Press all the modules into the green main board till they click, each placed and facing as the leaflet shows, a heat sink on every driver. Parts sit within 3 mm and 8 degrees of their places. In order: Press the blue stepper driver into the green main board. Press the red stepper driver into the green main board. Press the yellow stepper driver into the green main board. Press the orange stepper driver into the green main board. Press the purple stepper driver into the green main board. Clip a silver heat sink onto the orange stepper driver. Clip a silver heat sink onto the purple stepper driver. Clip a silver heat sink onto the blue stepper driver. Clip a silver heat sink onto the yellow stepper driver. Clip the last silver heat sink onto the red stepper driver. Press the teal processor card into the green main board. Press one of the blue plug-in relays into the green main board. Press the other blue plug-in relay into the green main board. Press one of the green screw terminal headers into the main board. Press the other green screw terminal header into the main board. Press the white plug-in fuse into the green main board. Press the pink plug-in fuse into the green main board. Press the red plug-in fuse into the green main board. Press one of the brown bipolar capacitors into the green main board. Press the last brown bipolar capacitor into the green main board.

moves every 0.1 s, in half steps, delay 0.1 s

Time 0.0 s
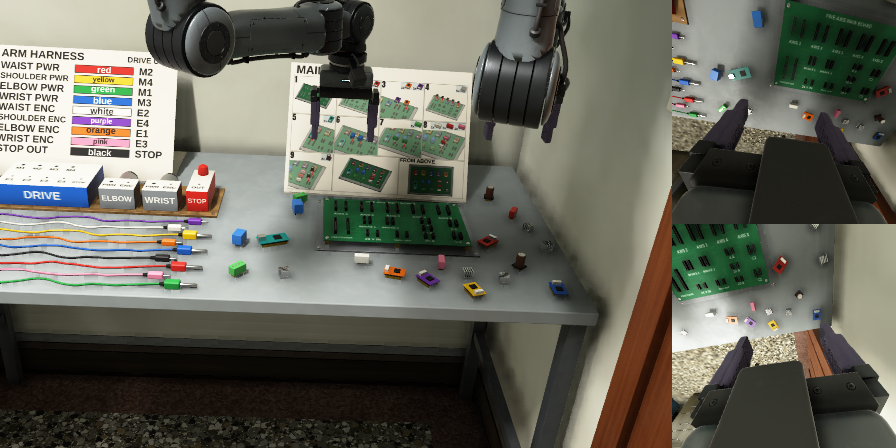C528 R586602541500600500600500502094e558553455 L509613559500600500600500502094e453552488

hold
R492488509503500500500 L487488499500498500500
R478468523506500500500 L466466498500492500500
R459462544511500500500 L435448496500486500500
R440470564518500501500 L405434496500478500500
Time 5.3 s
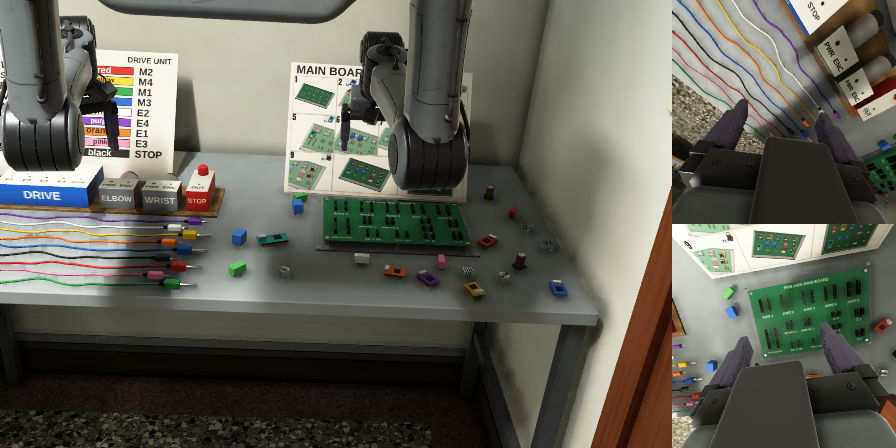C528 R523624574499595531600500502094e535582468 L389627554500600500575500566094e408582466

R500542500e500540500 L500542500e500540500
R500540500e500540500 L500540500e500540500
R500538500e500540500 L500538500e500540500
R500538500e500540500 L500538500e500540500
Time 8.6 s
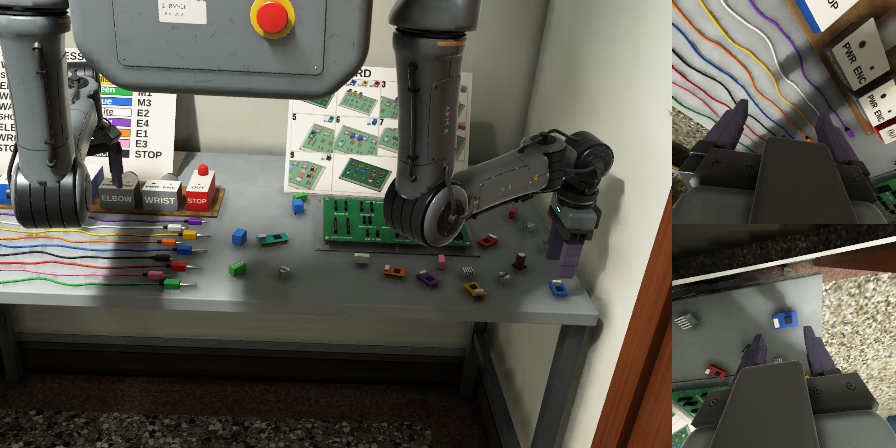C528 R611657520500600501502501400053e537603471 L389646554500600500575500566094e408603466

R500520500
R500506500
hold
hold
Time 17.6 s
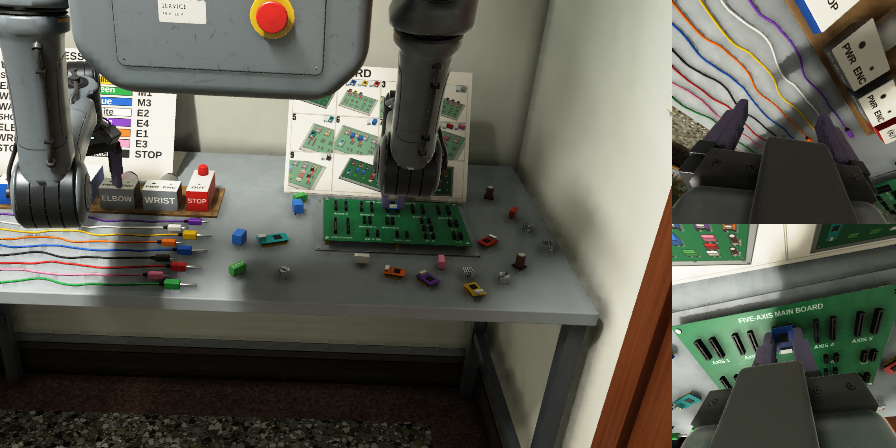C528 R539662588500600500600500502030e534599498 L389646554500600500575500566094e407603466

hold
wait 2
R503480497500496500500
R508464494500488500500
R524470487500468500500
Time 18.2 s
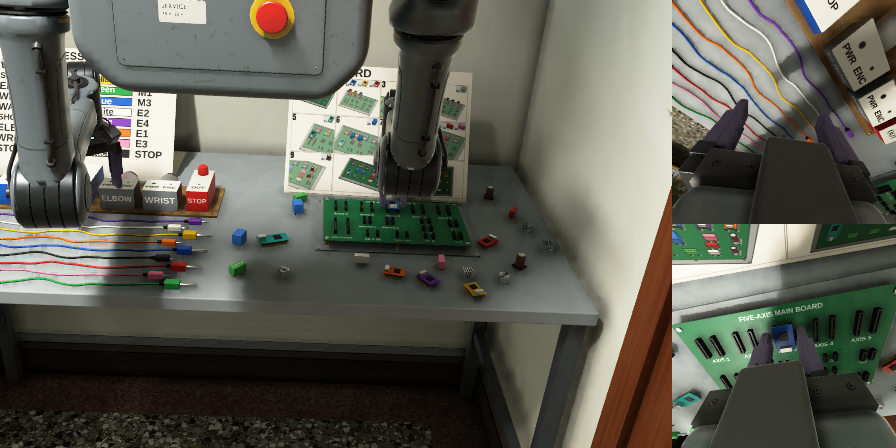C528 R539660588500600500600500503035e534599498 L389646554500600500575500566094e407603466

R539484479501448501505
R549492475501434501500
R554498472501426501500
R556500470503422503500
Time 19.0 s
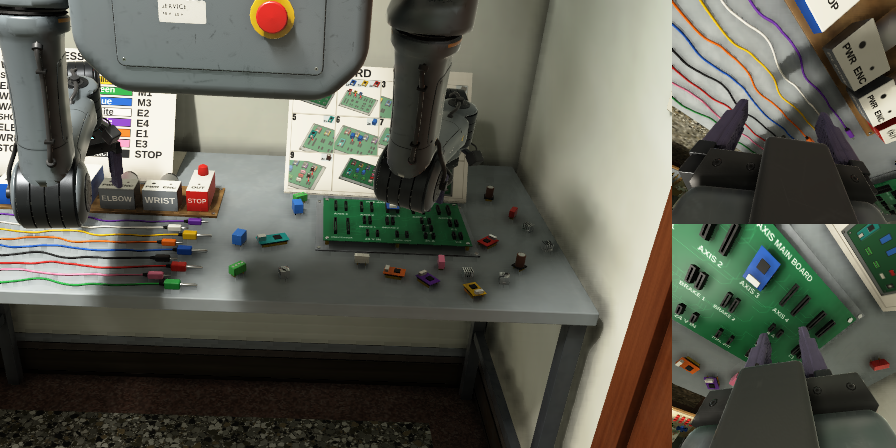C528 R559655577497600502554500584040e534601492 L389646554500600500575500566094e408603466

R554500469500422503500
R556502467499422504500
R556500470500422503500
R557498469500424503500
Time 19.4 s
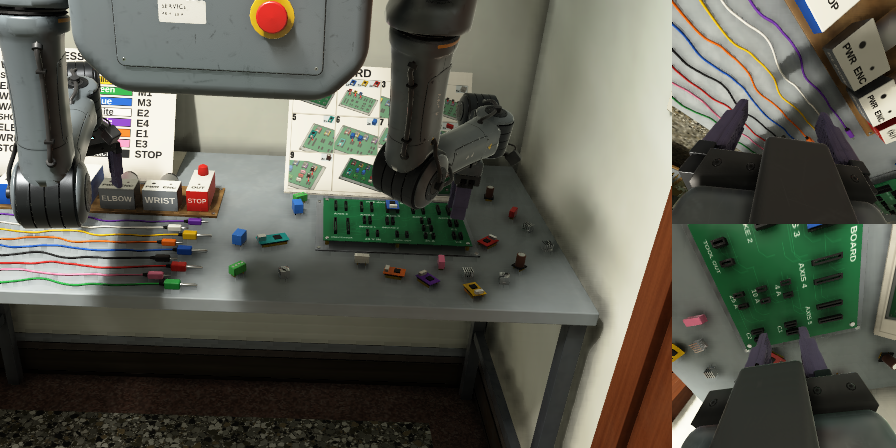C528 R572655570494600500496500600040e534600495 L389646554500600500575500566094e408603466

R556500467499424501500
R547510473499434501500
R538522478499448501500
R524528487499470501500
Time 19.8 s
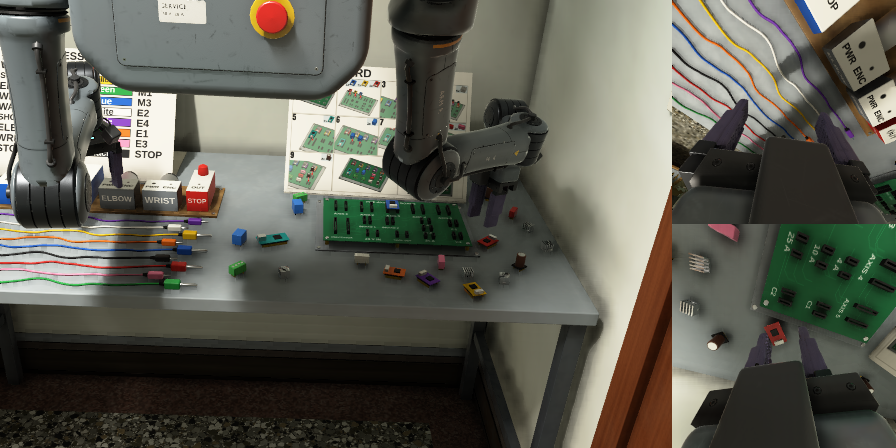C528 R583656563493600496443500582040e539598499 L389646554500600500575500566094e408603466

R508530494499488501500
R501520499
hold
hold
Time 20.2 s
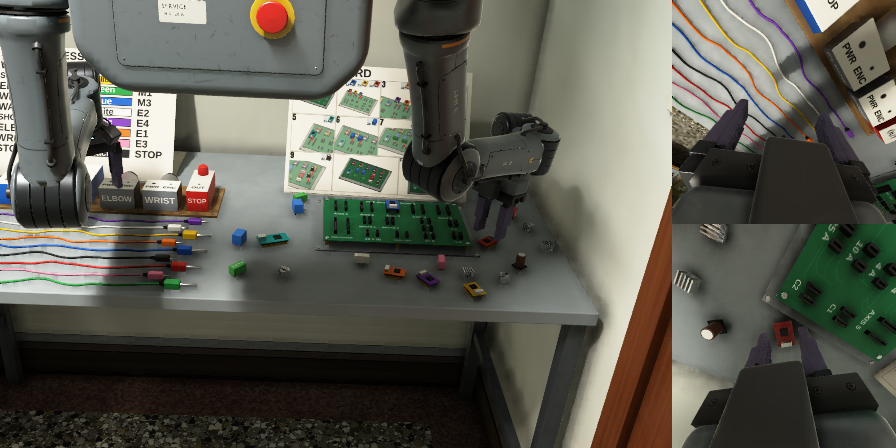C528 R587662561493600494431500573040e546598497 L389646554500600500575500566094e408603466

hold
hold
R499510501
R500520500500500497500
R501520499
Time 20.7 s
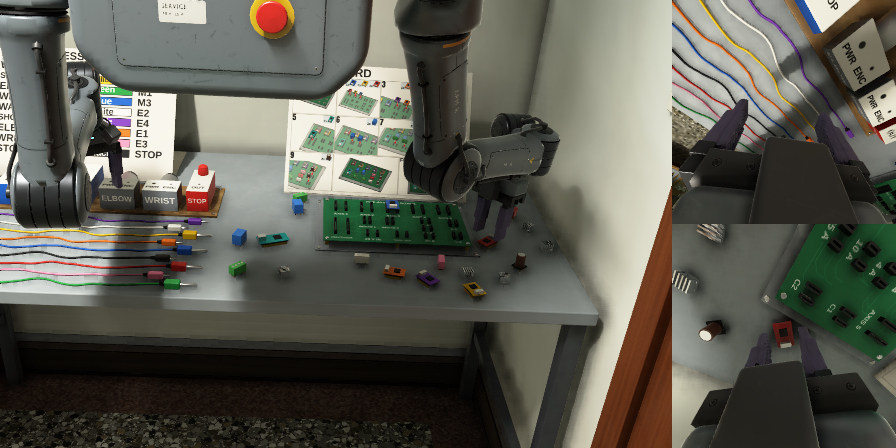C528 R586663562493600494432500573040e547598497 L389646554500600500575500566094e407603466

R500516497500500500478
R500508500
R499504501
hold
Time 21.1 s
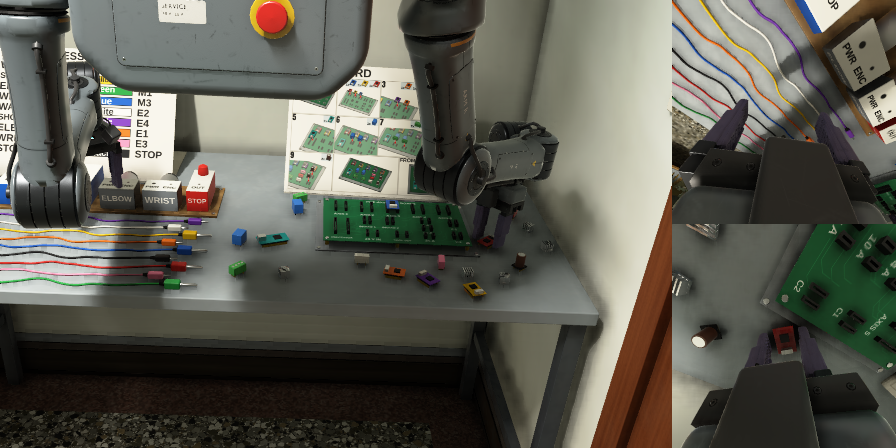C528 R587666561494600494432500573038e550598495 L389646554500600500575500566094e407603466

hold
hold
hold
R497490500500502500500
R493478502500506500500
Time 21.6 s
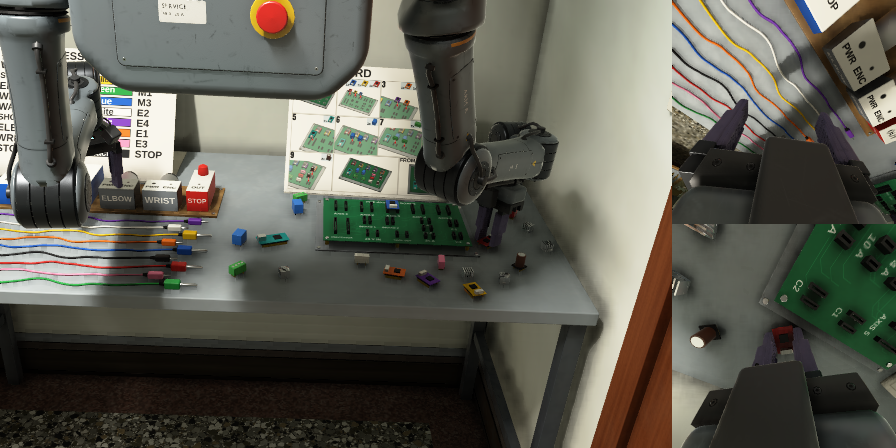C528 R586666561494600494432500573026e550598494 L389646554500600500575500566094e407603466

R480460509500518500500
R462448514500532500500
R440452520500550500500
R424462525499564501500
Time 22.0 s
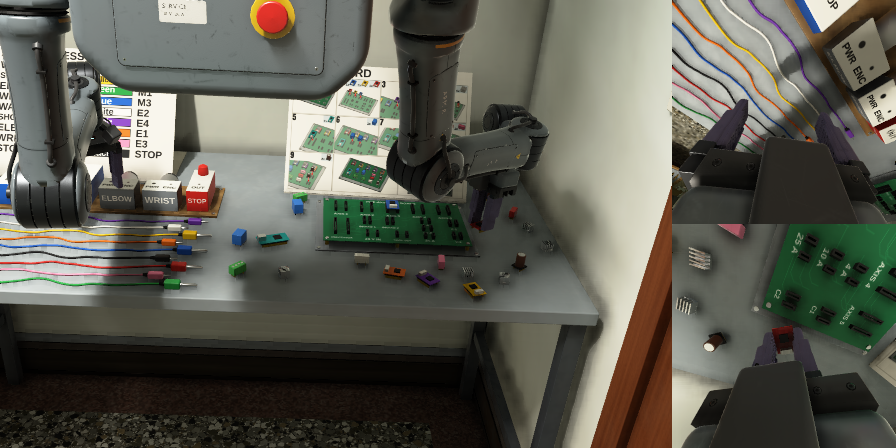C528 R580657564493600496447500585026e540599498 L389646554500600500575500566094e407603466

R416478528497572500500
R412492532499576499500
R410498531500578500500
R410500531501578501500
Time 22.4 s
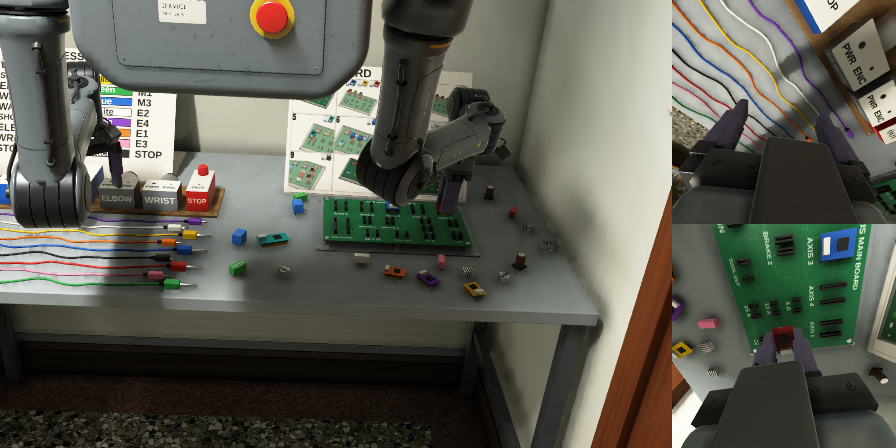C528 R561653570492600499501501600026e528600495 L389646554500600500575500566094e407603466

R412500532501578501500
R412500532500578500500
R412500532500578500500
R412500532501578501500
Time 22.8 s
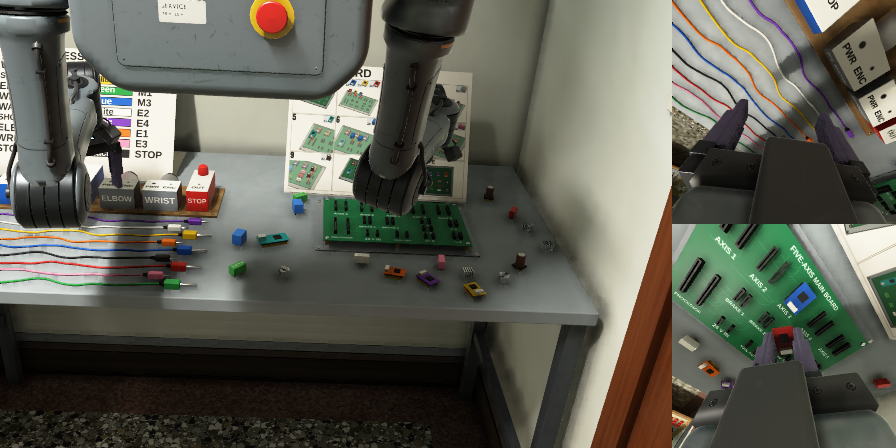C528 R541653577493600504558500582026e526601489 L389646554500600500575500566094e407603466

R410500531501578501500
R412502529500576500500
R419506528500572500500
R429510526501564501500
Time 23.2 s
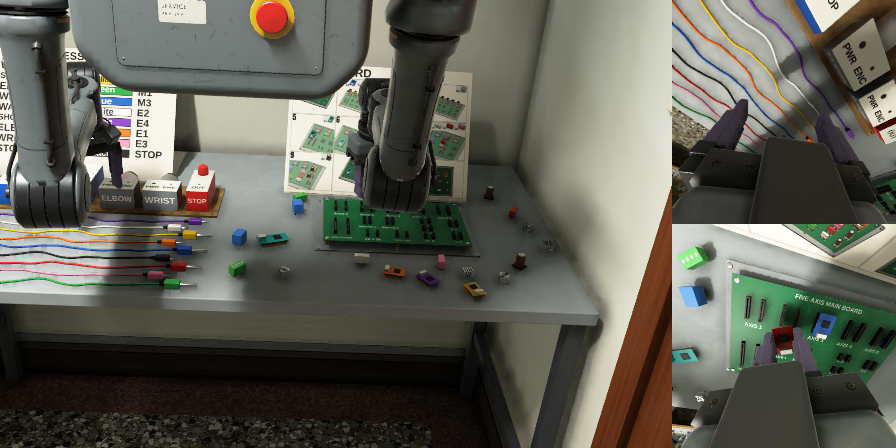C528 R522653584497600508593500536026e528601489 L389646554500600500575500566094e407603466

R445516520501548501500
R464522512500532500500
R483522506500518500500
R494516503
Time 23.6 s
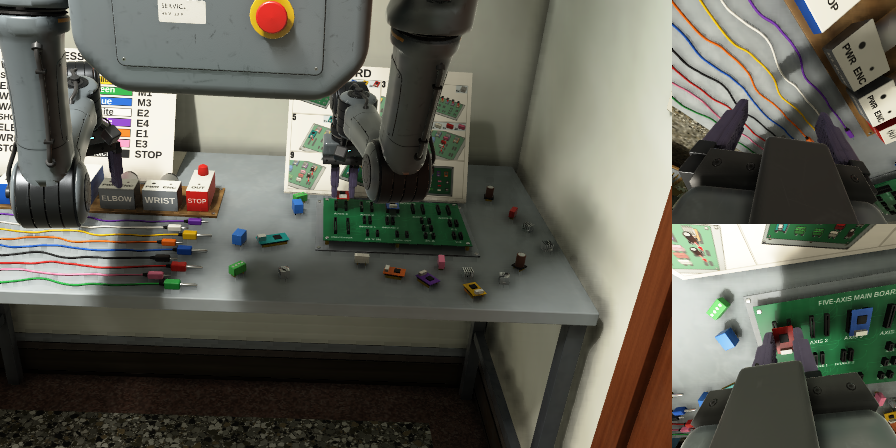C528 R511657588500600508600500503026e529600494 L389646554500600500575500566094e407603466

R500508500
hold
R500500500
hold
R500500500
R500504500
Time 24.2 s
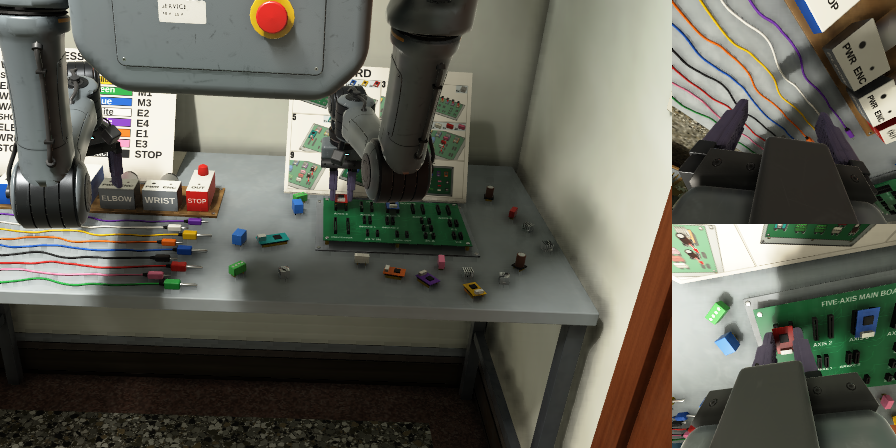C528 R511659588500600509600500502026e528600494 L389646554500600500575500566094e407603466

R501506501
R501508501
R500510500
R500508500
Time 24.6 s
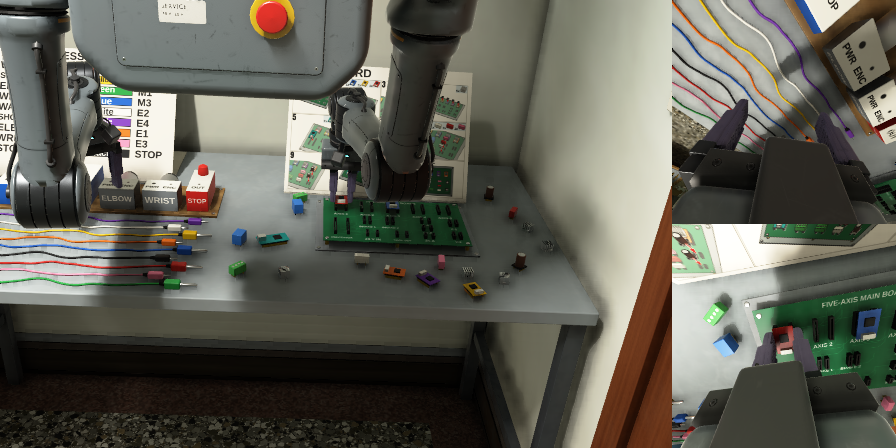C528 R511660588500600509600500502026e528600495 L389646554500600500575500566094e407603466

hold
hold
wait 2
R499510499
R500518497
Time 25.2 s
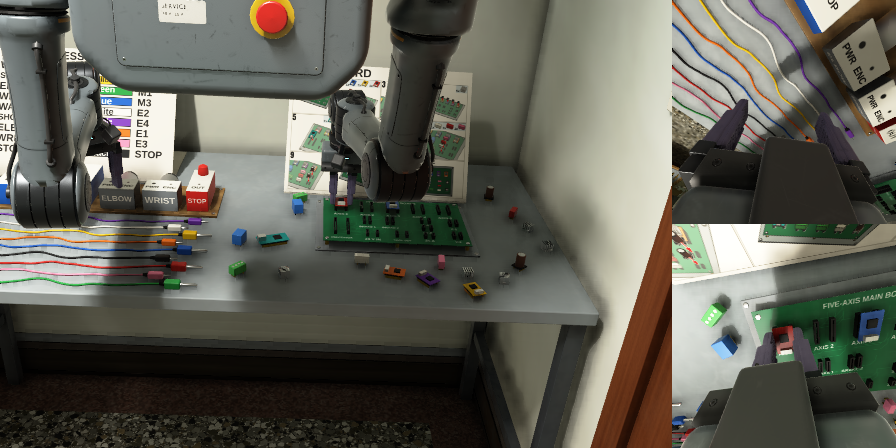C528 R511661588500600509600500502026e528600495 L389646554500600500575500566094e407603466

R500520497
R500518497
R500508497
R500498500
R500496500
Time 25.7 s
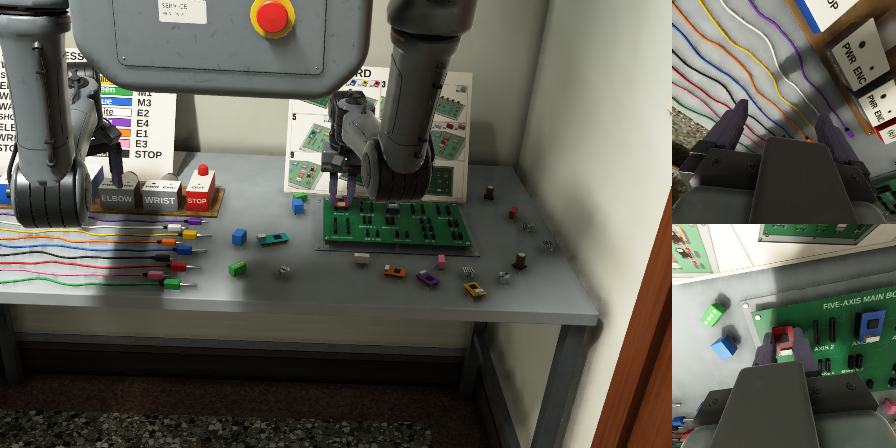C528 R511661588500600509600500502026e528600495 L389646554500600500575500566094e408603466

hold
hold
R500498500499500501510
R500498500499500501509
hold
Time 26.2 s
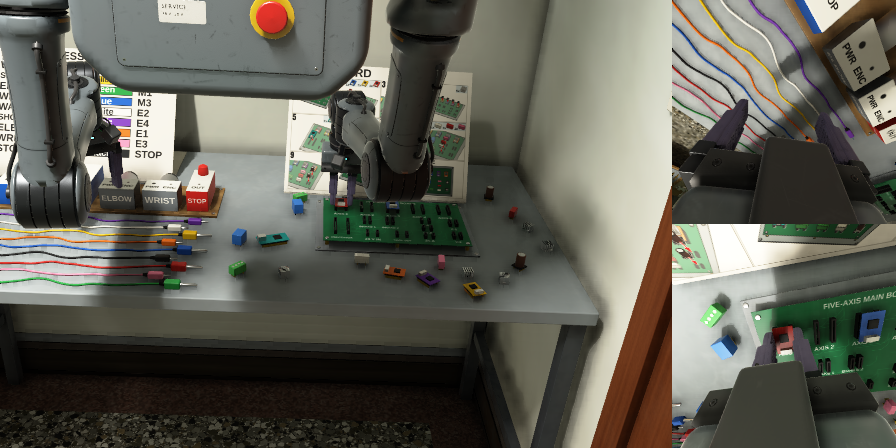C528 R511661588499600508600501502026e528600495 L389646554500600500575500566094e407603466

hold
hold
hold
hold
hold
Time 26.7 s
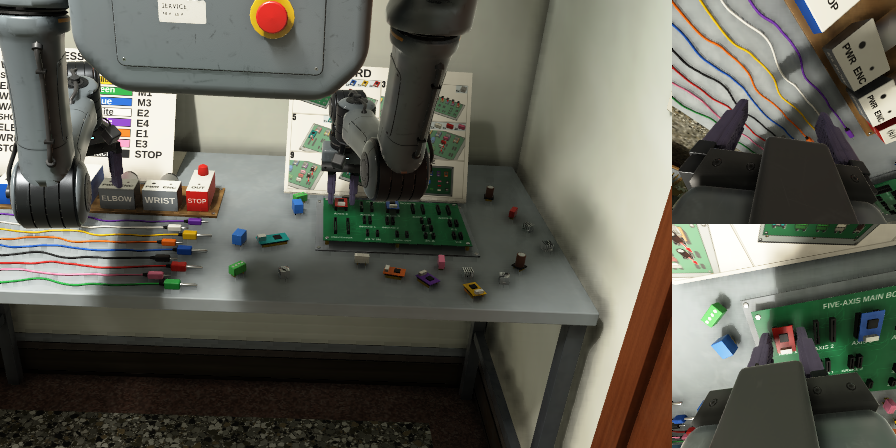C528 R511661588499600508600501502035e528600495 L389646554500600500575500566094e407603466

R503482497500504500500
R507466490500512500500
R523472473500530500500
R541484454500550500505
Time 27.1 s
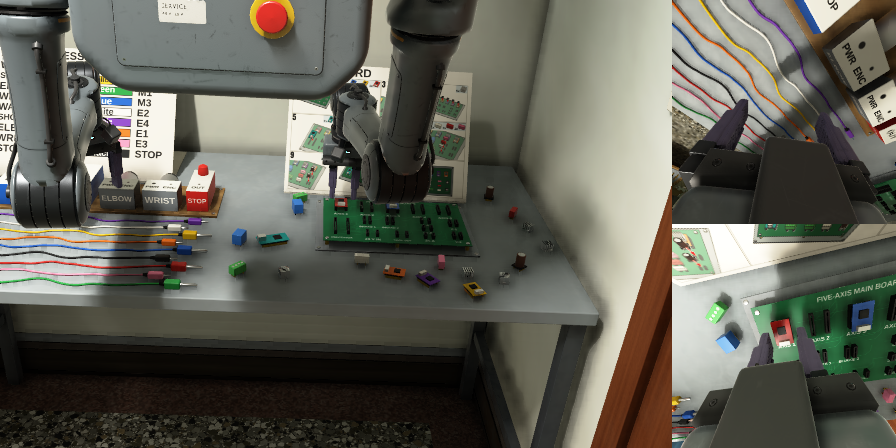C528 R512656587499600508600501495035e528600494 L389646554500600500575500566094e407603466

R554494441499564499500
R556500435499572499500
R558502433500574500500
R559500432500574500500
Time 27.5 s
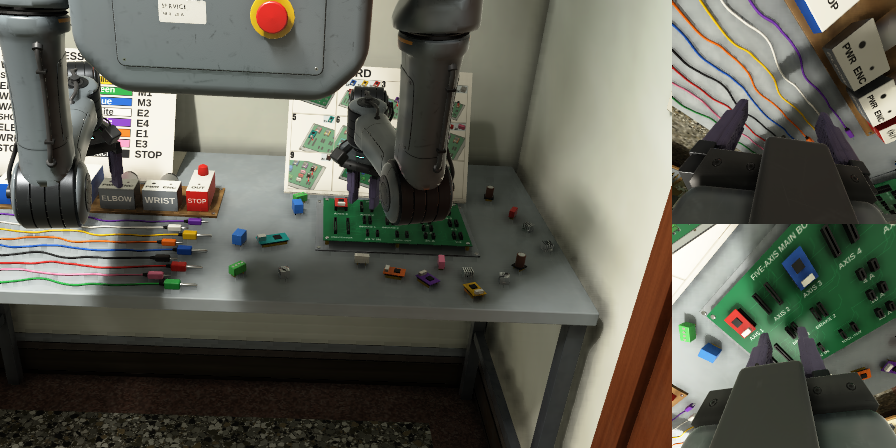C528 R524655573504600507585501447040e535603482 L389646554500600500575500566094e408603466

R559500432499576499500
R558500433499574499500
R558502433500574500500
R559502432500574500500
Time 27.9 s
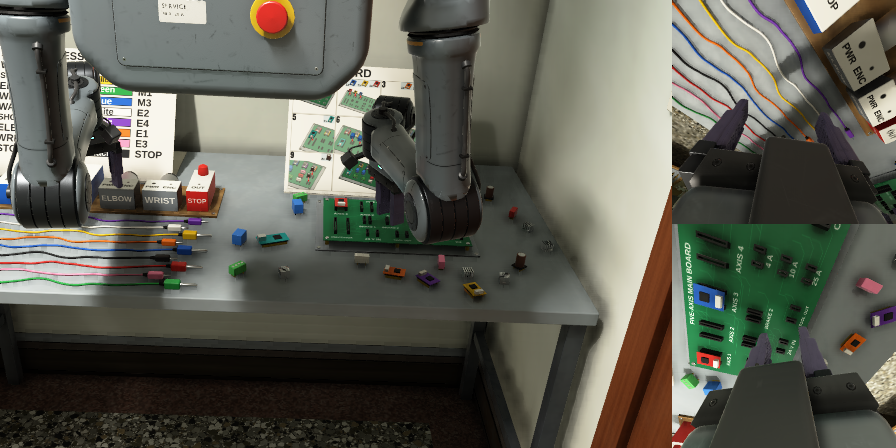C528 R537655558507600504542501409040e543602470 L389646554500600500575500566094e408603466

R558500431499574499500
R558500433499574499500
R558500433499574499500
R556500432499574499500
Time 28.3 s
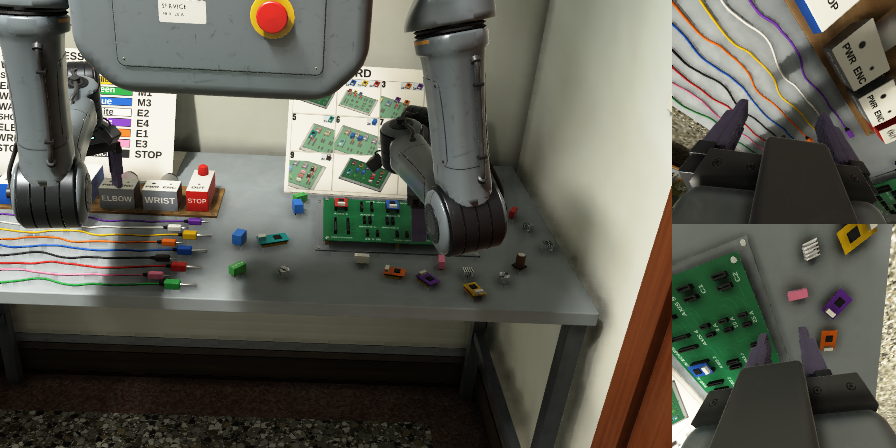C528 R550655543508600499485501401040e549600459 L389646554500600500575500566094e408603466

R556502432499574499500
R556502432500574500500
R556500432500574500500e502490463
R552502434499572499500
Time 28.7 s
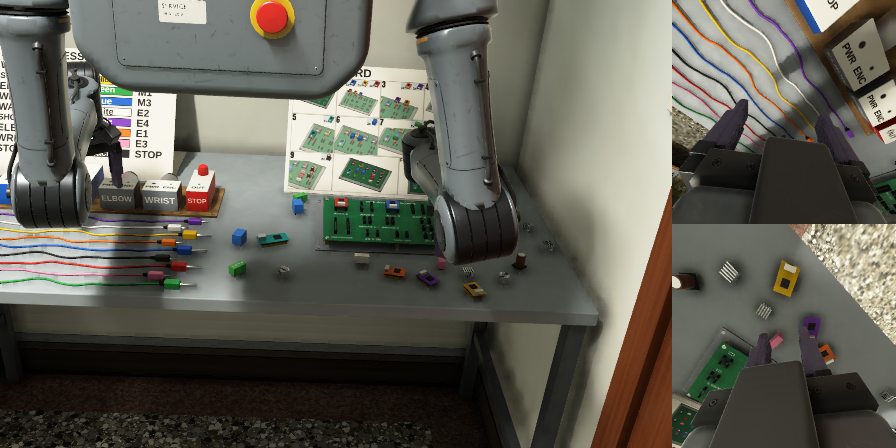C528 R562655527506600495433500426040e551598449 L389646554500600500575500566094e408603466

R548512444499562499500
R537522455499550501500
R520530473499530501500e445510500
R508530491499510499500e445510509
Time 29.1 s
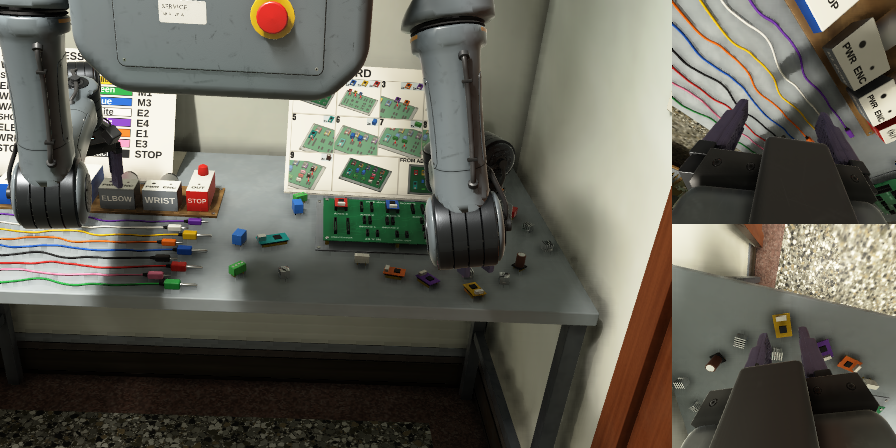C528 R572658516503600492408499462040e546597444 L389646554500600500575500566094e408603466

R501520499e470506508
Re494502503
hold
hold
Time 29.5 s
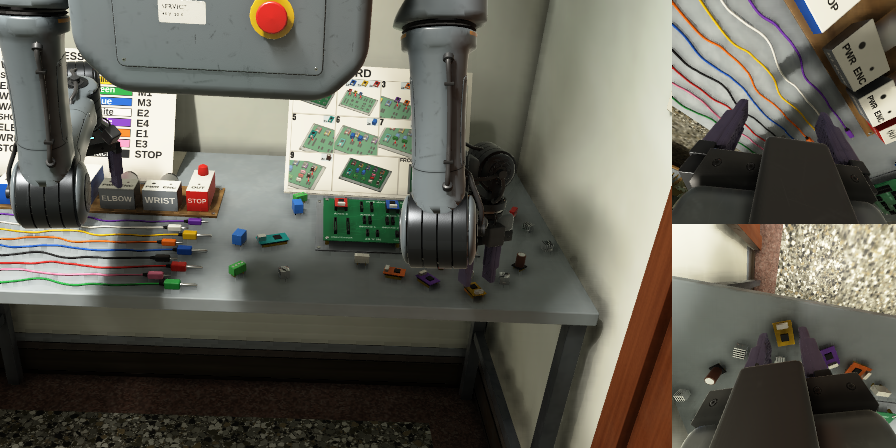C528 R572662515503600492407500464040e539599445 L389646554500600500575500566094e407603466

R500510500
R500522500
R500522500
R500516500500500500478
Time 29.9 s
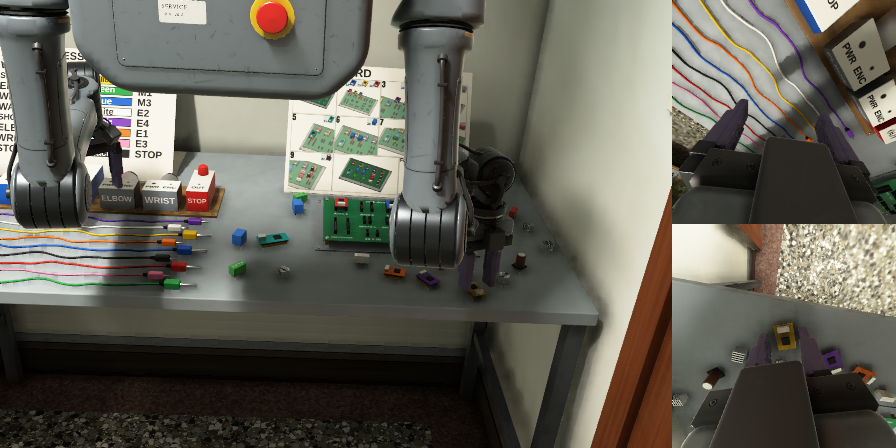C528 R572665515503600492407500463040e536600447 L389646554500600500575500566094e407603466

R500508500
R500504500
R500502500
hold
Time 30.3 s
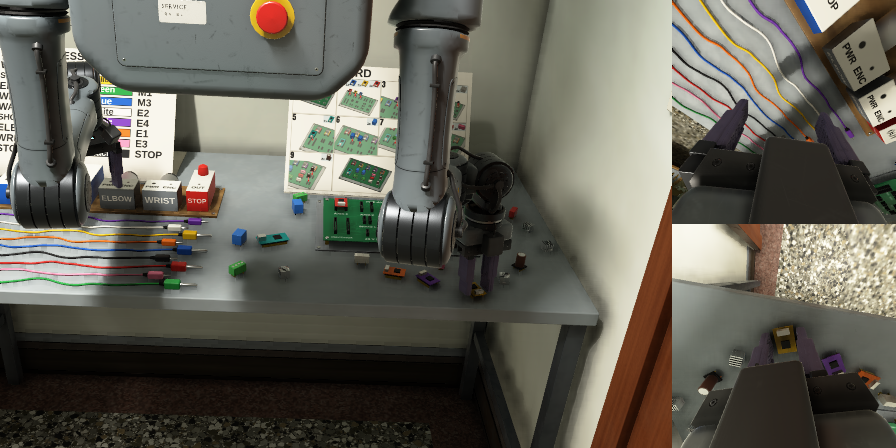C528 R572666515503600492407500463028e532600449 L389646554500600500575500566094e407603466

hold
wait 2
R500488503500500500490
R496476507500502500500
R488466522500504500500
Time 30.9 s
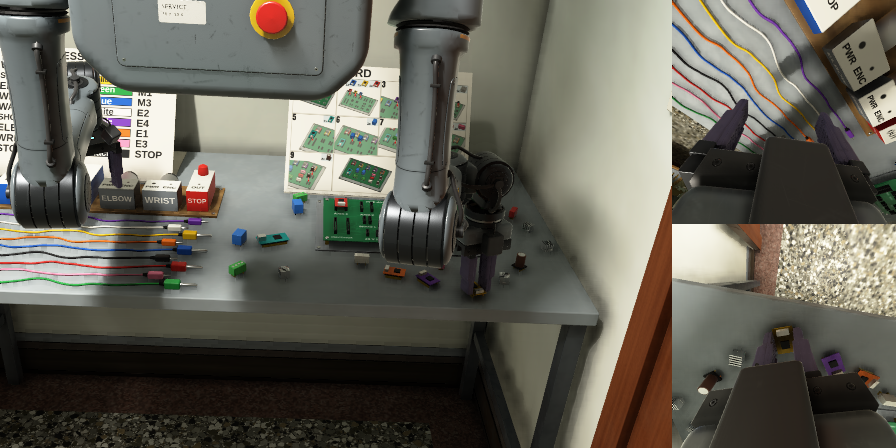C528 R572665516503600492407500463026e534600448 L389646554500600500575500566094e407603466

R473458540501506501500
R456464563501508501500
R446474581500512500500
R439486594499514501500
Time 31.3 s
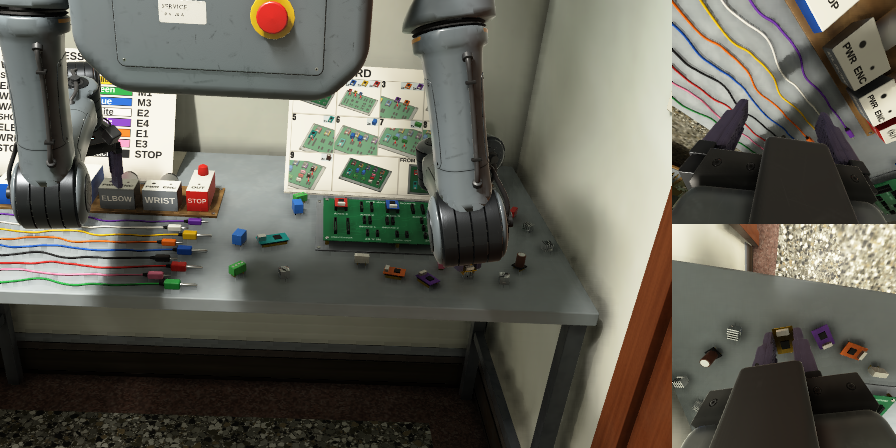C528 R567657524503600492405500468026e550598449 L389646553500600500575500566094e407603466

R436496599500514503500
R433500599501514501500
R433500597500514500500
R435498598500512500500
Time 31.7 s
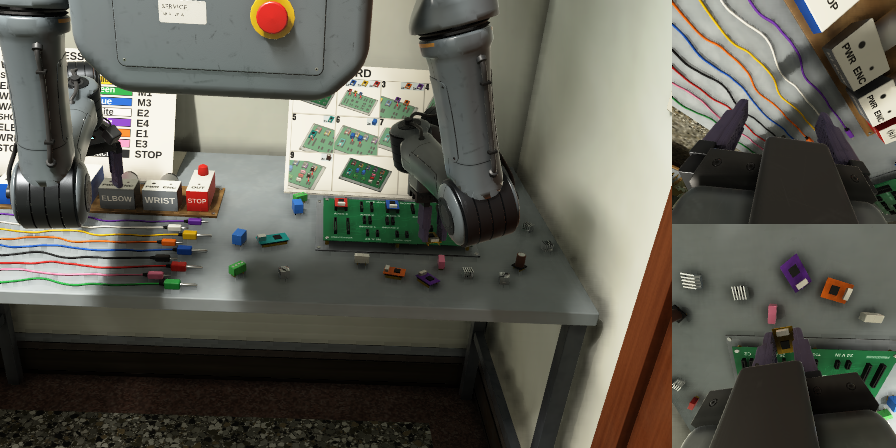C528 R553656545502600491402500478026e555600469 L389646554500600500575500566094e407603466

R435498601501512501500
R435498598501514501500
R435500595501514501500
R439502591501512499500
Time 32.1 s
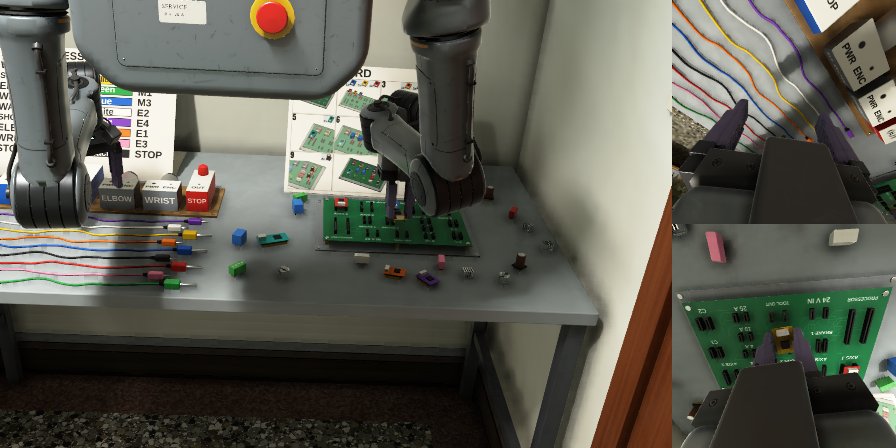C528 R538656567501600490401500488026e546600491 L389646554500600500575500566094e407603466

R446504581501510499500
R461508562503508500500
R474510539501506501500
R486510517500504500500
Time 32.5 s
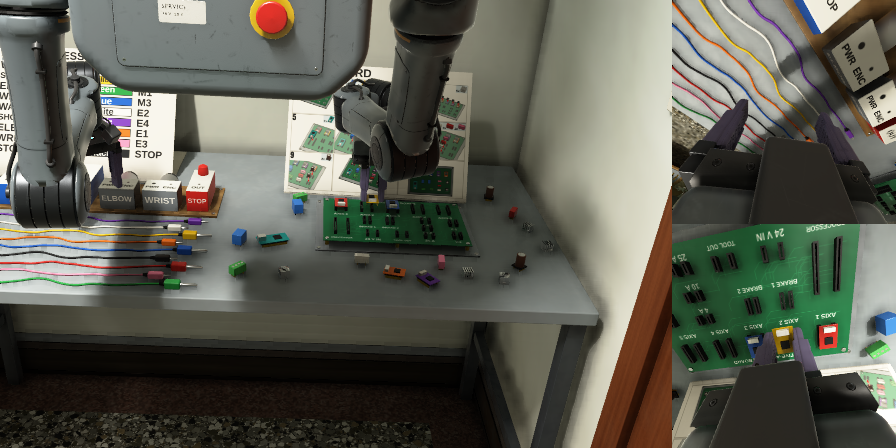C528 R526657585500600491400500496026e531595508 L389646554500600500575500566094e407603466

R497508506
R501506501
hold
hold
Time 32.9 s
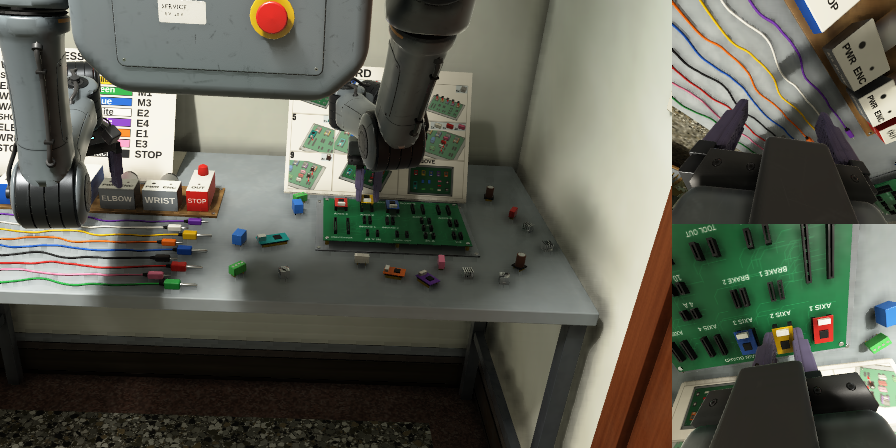C528 R525659587500600491400500498026e527594511 L389646554500600500575500566094e407603466

hold
R500504497
R501506496
R500510497
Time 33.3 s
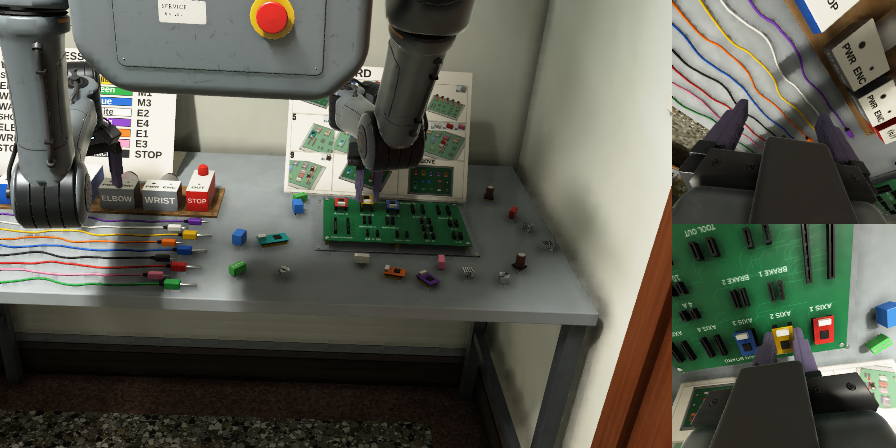C528 R525659587500600491400500498026e527594510 L389646554500600500575500566094e407603466

R500512500
hold
hold
hold
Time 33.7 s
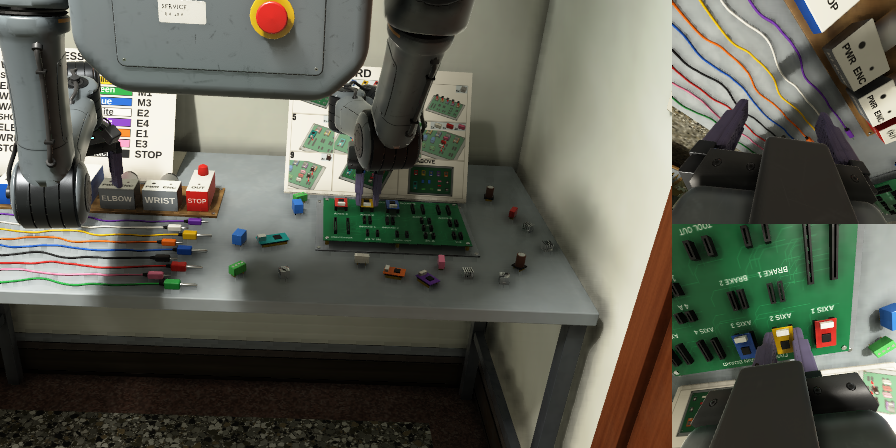C528 R525661587500600491400500498026e526594510 L389646554500600500575500566094e407603466

R500510497
R500518497
R500520497
R500516497
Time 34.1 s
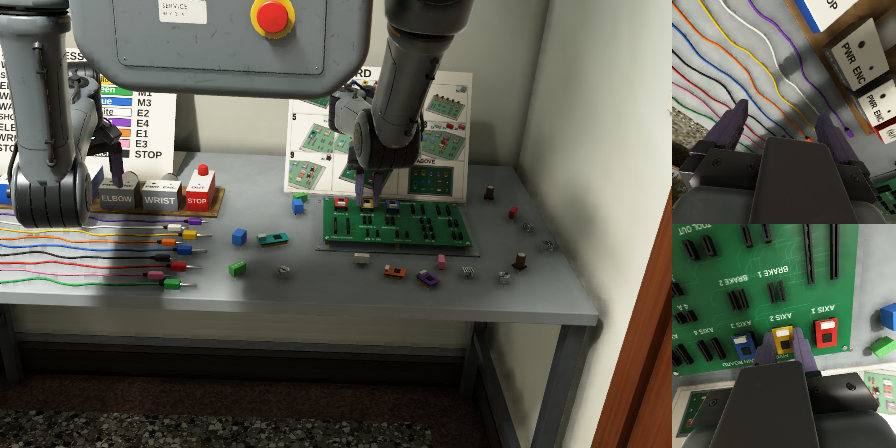C528 R525661587500600491400500498026e525594510 L389646554500600500575500566094e407603466

R500508497
R499498499
R499496499
hold
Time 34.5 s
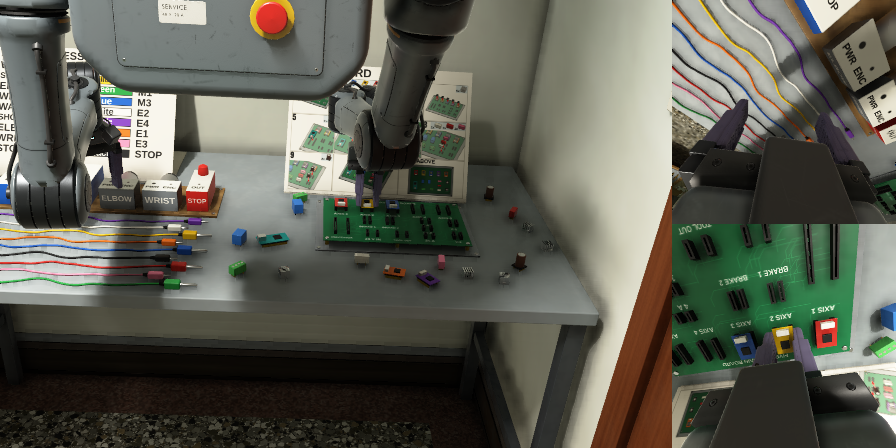C528 R525661587500600491400500498026e525594510 L389646554500600500575500566094e407603466

hold
hold
R499498499500500500510
R499498499500500500509
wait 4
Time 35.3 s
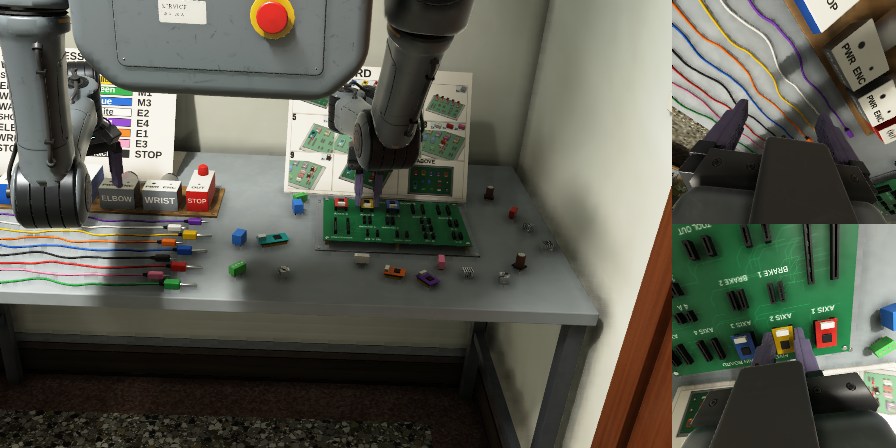C528 R525661587500600491400500498035e525594510 L389646554500600500575500566094e407603466

R501500501
hold
hold
hold
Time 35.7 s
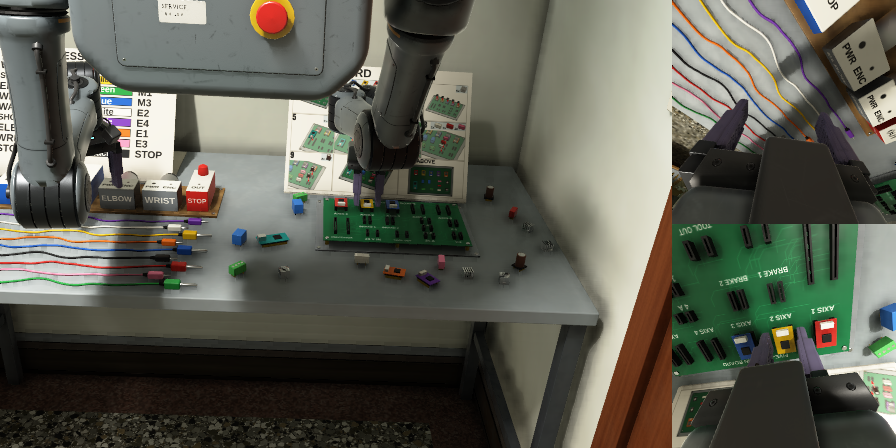C528 R525661587500600491400500498035e525594510 L389646554500600500575500566094e407603466

R501482496
R504464484
R511470453503506500500
R516486419504510501518
